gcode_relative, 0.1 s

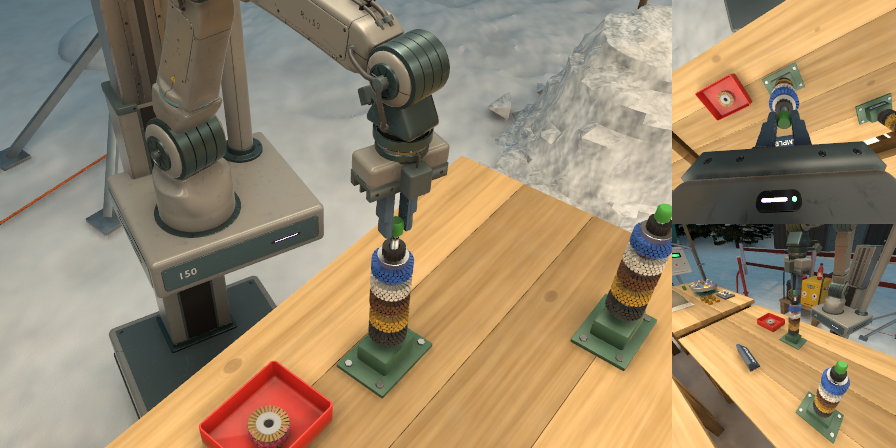R 527 131 277, -1 1 -100, 0 100 1, 20. Camera 1070 -262 869, -65 37 -67, 49 87 0

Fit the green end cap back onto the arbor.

G91 G1 X0.0 Y0.1 Z-2.0 A0.0 B0.0 C0.0 S0.3
